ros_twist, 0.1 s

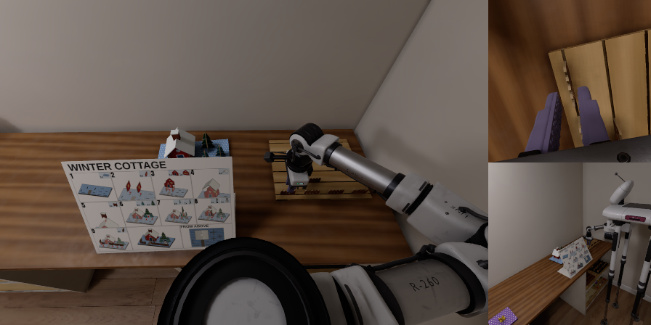R 597 -154 74, 0 0 -100, 100 2 0, 18. Base. Head 0 53. Camera 244 0 666, 61 0 -80, 0 -100 0

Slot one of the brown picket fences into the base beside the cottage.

twist: {linear: {x: 0.001, y: 0.000, z: -0.060}, angular: {x: 0.00, y: 0.00, z: 0.00}}
gripper: {position: 0.018}
cmd_vel: {linear: {x: 0.000, y: 0.000}, angular: {z: 0.00}}
head: {pan: 0.00, tilt: 0.00}
